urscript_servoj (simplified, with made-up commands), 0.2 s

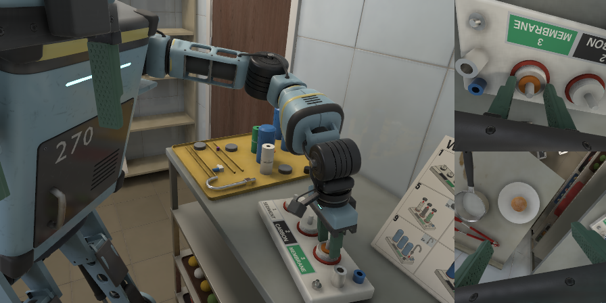R joints 15 134 31 119 140 -87 41, 319 -290 431, 0 0 -100, 0 100 0, 110. L joints 102 18 -102 76 -101 75 -89, 565 109 62, 12 8 -99, -50 86 1, 39. Torso joints 472. Base. Camera 500 -466 536, -25 86 -44, 95 30 4
right: servoj([0.2621, 2.3436, 0.5345, 2.0793, 2.4475, -1.5135, 0.7219])
right: rq_move(0)
left: servoj([1.7716, 0.3201, -1.7846, 1.3260, -1.7609, 1.3174, -1.5548])
left: rq_move(164)
set_torso([0.472])
set_base([0.000, 0.000, 0.0000])

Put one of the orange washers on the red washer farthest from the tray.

right: servoj([0.2646, 2.3435, 0.5352, 2.0807, 2.4487, -1.5142, 0.7232])
left: servoj([1.8221, 0.3532, -1.7621, 1.3828, -1.7336, 1.3644, -1.5469])
left: rq_move(79)
set_base([0.000, 0.000, 0.0002])
